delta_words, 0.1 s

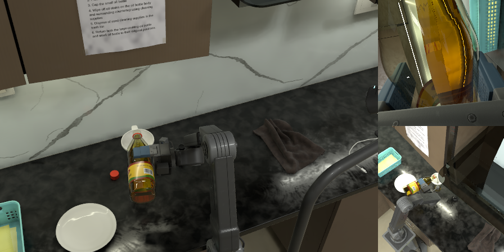R -139 1095 1007, -99 0 -15, 0 100 1, 74. Camera 1336, 1 68 73, 100 -2 0

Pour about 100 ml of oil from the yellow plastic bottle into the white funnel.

R up 1 tipaway 0 close 5
